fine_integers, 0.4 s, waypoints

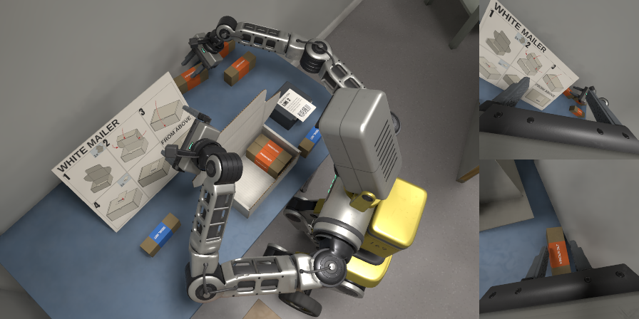R 696 -224 100, 47 41 -78, 86 -40 31, 42. L 509 119 371, 79 -34 -51, -5 -87 49, 110. Base. Camera 198 463 1217, 16 -38 -91, -89 -45 3
69555,-22370,9981,-23687,-16779,-10190,4170,50873,11920,37134,23649,2425,11867,11000,0,0,0

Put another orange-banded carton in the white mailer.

69969,-21971,7863,-23694,-16776,-10196,5378,50879,11932,37125,23648,2428,11864,11000,-22,1,-1
